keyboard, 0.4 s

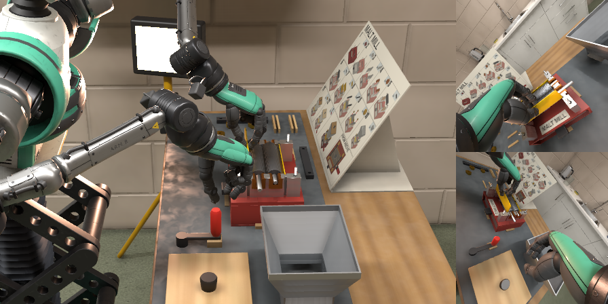R -7 656 1029, 0 100 0, 80 0 60, 18, tips 15 31 124, 23 63 125, 6 64 125, -10 40 66, -21 39 60. L 42 700 1297, 7 100 5, -100 7 3, 0, tips 15 -40 125, 23 -54 125, 7 -53 126, -10 -43 56, -22 -41 51. Base. Camera 858, 0 49 87, 100 0 0

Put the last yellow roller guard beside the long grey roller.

L> a1 f4
